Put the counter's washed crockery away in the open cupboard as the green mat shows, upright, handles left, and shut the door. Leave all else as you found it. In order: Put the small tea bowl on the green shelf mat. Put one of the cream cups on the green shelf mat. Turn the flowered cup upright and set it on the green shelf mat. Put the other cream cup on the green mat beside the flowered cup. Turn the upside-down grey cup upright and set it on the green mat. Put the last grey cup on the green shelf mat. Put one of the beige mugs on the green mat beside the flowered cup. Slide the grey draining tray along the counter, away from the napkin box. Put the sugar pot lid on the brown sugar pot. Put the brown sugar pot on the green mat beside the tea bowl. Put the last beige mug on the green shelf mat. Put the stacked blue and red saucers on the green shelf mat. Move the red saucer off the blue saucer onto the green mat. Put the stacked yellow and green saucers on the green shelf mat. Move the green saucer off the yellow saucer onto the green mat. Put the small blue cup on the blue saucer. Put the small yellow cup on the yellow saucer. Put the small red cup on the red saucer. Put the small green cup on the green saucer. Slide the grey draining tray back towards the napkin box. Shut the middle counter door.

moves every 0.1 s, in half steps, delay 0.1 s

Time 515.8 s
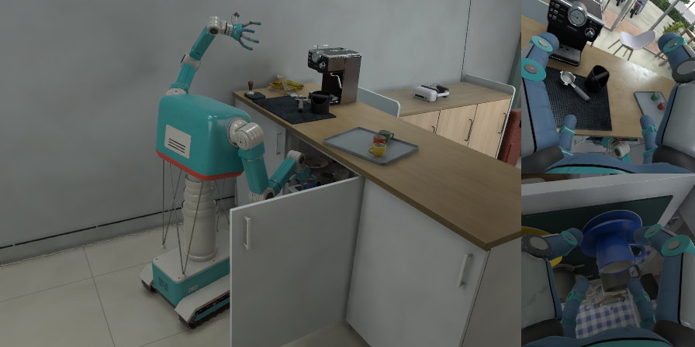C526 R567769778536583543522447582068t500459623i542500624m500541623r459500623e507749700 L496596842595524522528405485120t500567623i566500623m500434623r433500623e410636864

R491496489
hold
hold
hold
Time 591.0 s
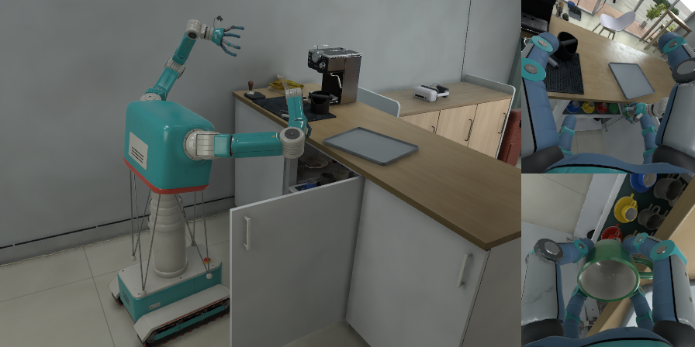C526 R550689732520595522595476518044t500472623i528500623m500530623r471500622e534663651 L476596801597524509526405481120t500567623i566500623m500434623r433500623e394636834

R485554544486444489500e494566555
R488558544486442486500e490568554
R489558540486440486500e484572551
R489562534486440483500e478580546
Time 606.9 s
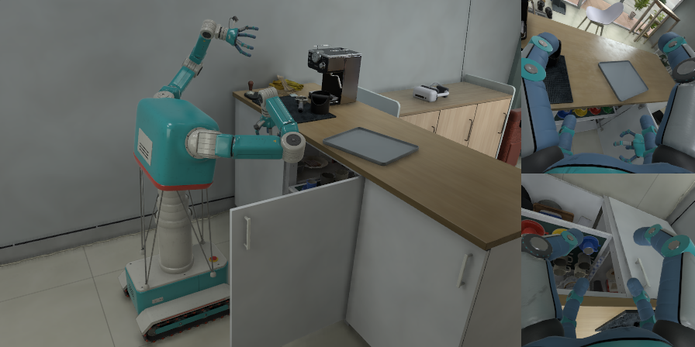C526 R515687728508596528489473596068t500459623i541500623m500541623r459500623e535667653 L493596800597524498523405478120t500567623i566500623m500434623r433500623e415636842

R485470455482516502500e494446483
R488476463486512500500e494456483
R492482473489510500500e497470489
R495486482493508502500e496482493
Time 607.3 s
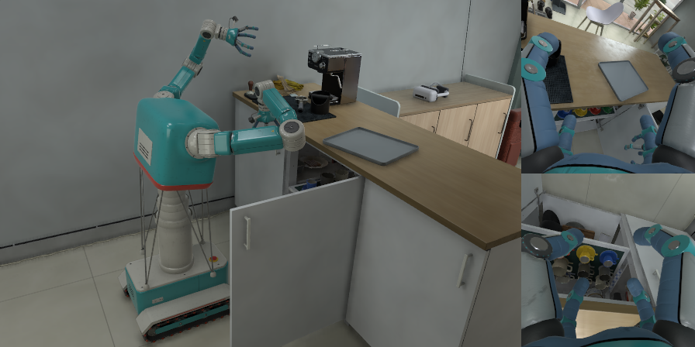C526 R512681718509599512501488599068t500459623i541500623m500541623r459500623e534653648 L493596800597524499523405478120t500567623i566500623m500434623r433500623e415636842

R496490490
hold
hold
hold
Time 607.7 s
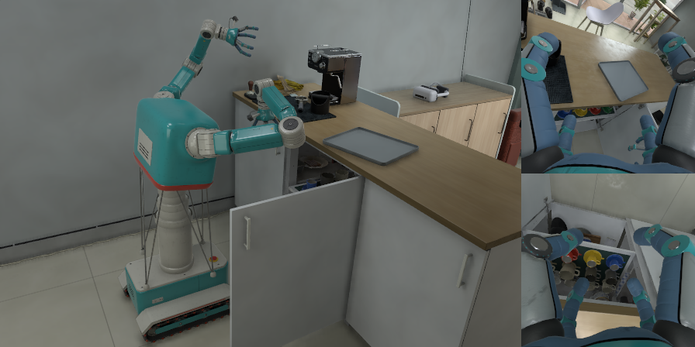C526 R511679716508599510504490599068t500459623i541500623m500541623r459500623e533652648 L493596800597524499523405478120t500567623i566500623m500434623r433500623e415636842

B503500498
B513500491
B526499480
B539498465
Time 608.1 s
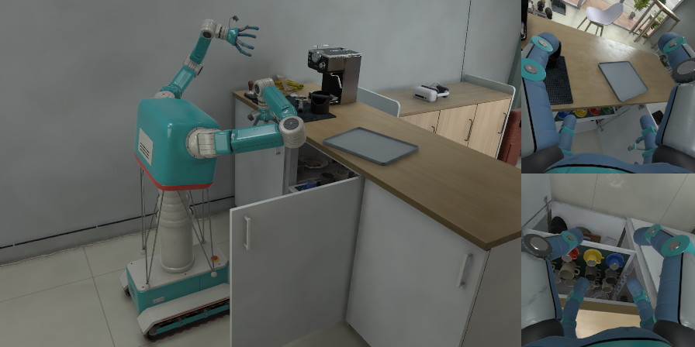C526 R513679717509599510504489599068t500459623i541500623m500541623r459500623e535652649 L494595800597524498523405478120t500567623i566500623m500434623r433500623e417636843

R503500497 L506500497 B550497456
B557496455
B559495456
B556494463
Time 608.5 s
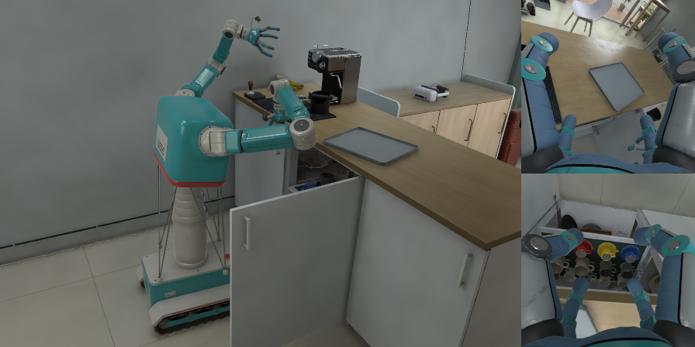C526 R531679714510599509516490598068t500459623i541500623m500541623r459500623e545652644 L523596799596524487520405476120t500567623i566500623m500434623r433500623e451636851

B549493475
B538492490
R496496501 L492494500 B525491505
B512490519
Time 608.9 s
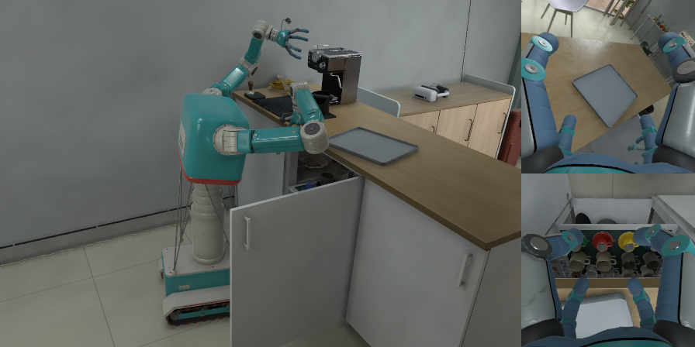C526 R550680708510599507529490595068t500459623i541500623m500541623r459500623e553652636 L555596793593525474517405473120t500567623i566500623m500434623r433500623e489636854

R494494500499500499500 L490494502 B512490527
B523491524
B537493537
R507504504 L511504505 B548495555
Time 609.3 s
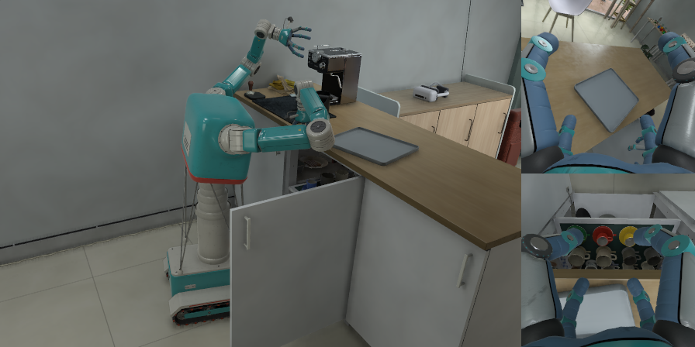C526 R556679711511599507527490596068t500459623i541500623m500541623r459500623e562651640 L558595797594523476517405473120t500567623i566500623m500434623r433500623e493636857

B556498566
B560500566
B560502561
R501498501 B555503554
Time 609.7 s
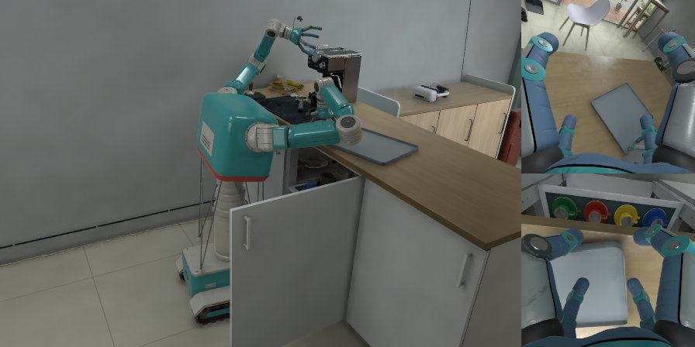C526 R579679730510599508516490598068t500459623i541500623m500541623r459500623e593652660 L571595815596524487520405476120t500567623i566500623m500434623r433500623e499636867

B546505542
B534507525
B520508506
R497496494 L496496493
